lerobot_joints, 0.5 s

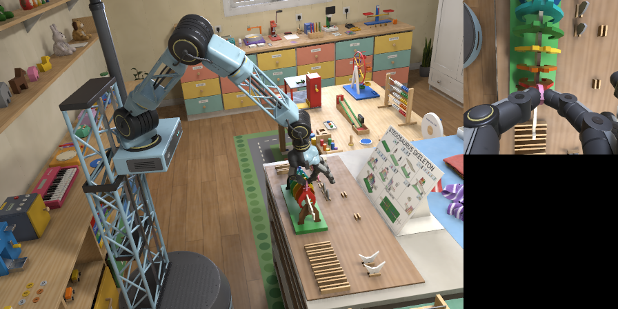R joints 36 45 30 105 -13 33 -12, 712 -98 220, 8 22 -97, 98 14 11, 0, tips 0 -11 175, 30 96 176, 0 11 177, -30 95 176. Torso joints 619. Camera 612 -1371 1071, -12 87 -48, 99 7 -12
{"j1.pos": 36.4, "j2.pos": 44.9, "j3.pos": 29.7, "j4.pos": 105.5, "j5.pos": -13.2, "j6.pos": 33.2, "j7.pos": -12.1, "grip.pos": 0, "thumb_x.pos": 0.0, "thumb_y.pos": -11.1, "thumb_z.pos": 174.8, "index_x.pos": 30.3, "index_y.pos": 95.6, "index_z.pos": 176.3, "middle_x.pos": 0.0, "middle_y.pos": 10.9, "middle_z.pos": 177.2, "ring_x.pos": -30.3, "ring_y.pos": 95.2, "ring_z.pos": 175.9, "t1.pos": 618.7}

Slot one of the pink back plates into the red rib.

{"j1.pos": 36.1, "j2.pos": 45.9, "j3.pos": 29.3, "j4.pos": 105.4, "j5.pos": -13.7, "j6.pos": 32.2, "j7.pos": -11.9, "grip.pos": 0, "thumb_x.pos": 0.0, "thumb_y.pos": 16.6, "thumb_z.pos": 159.0, "index_x.pos": 30.3, "index_y.pos": 95.5, "index_z.pos": 176.4, "middle_x.pos": 0.0, "middle_y.pos": -30.7, "middle_z.pos": 149.3, "ring_x.pos": -30.3, "ring_y.pos": 94.9, "ring_z.pos": 176.1, "t1.pos": 618.9}
